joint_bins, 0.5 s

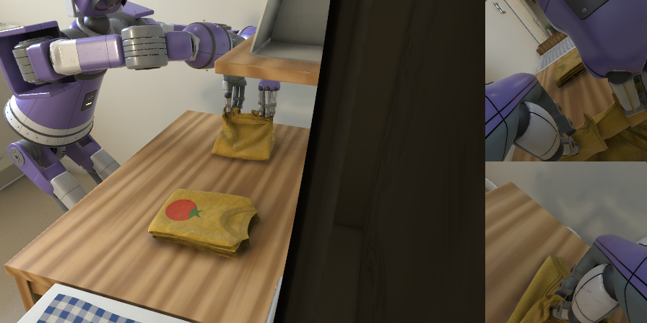R joints 136 0 -102 80 116 -59 -27, 455 163 119, 4 -21 -98, -18 96 -22, 2, tips 15 32 124, 21 49 125, 5 50 127, -12 47 122. L joints 112 55 -76 83 126 -64 -61, 563 181 120, 4 -23 -97, -18 96 -23, 1, tips 15 -35 125, 21 -51 126, 2 -50 125, -13 -47 122. Torso joints 322. Base. Camera 939 -919 592, -32 81 -49, 92 39 3

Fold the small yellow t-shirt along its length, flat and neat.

99 112 143 111 92 114 138 0 128 128 128 128 128 128 128 128 128 128 128 128 110 134 130 119 139 131 101 0 128 128 128 128 128 128 128 128 128 128 128 128 129 128 128 128
